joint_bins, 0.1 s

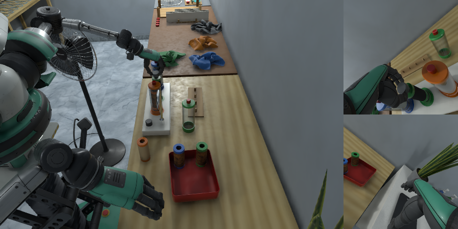R joints 73 80 -56 134 -112 80 -127, 421 -251 304, 0 0 -100, 100 0 0, 96, tips 15 -12 123, 21 106 124, 4 106 125, -13 107 122, -28 104 102. L joints 70 104 -79 119 60 -43 36, 425 479 197, 7 12 -99, -99 -13 -9, 27, tips 15 -25 124, 21 -68 125, 3 -67 126, -12 -62 122, -28 -64 109. Torso joints 311. Base. Camera 532 -521 806, -3 75 -66, 100 0 -4

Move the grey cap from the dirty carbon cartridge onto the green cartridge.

128 128 128 128 128 128 128 255 128 128 128 128 128 128 128 128 128 128 128 128 128 128 128 128 127 129 123 141 127 120 34 128 128 128 128 128 128 128 128 128 128 128 128 128 128 128 128 128 128 128
